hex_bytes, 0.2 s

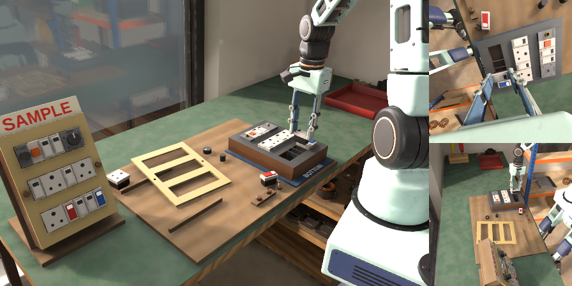R 257 483 957, 0 100 -1, -71 0 70, 43. Base. Camera 611, 1 49 87, 100 -2 0

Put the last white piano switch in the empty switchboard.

8027FD83E800800800BED800800800
